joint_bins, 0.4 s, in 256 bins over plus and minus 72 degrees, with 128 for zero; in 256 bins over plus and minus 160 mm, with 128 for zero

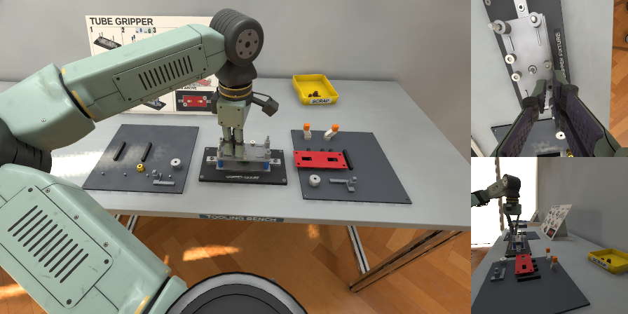R joints -64 108 71 118 65 97 45, 615 5 946, 0 0 -100, -97 23 0, 8. Torso joints 591. Base. Camera 236 1 1320, 68 1 -73, 1 -100 0

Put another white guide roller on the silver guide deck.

128 127 129 129 129 127 128 13 128 128 128 128
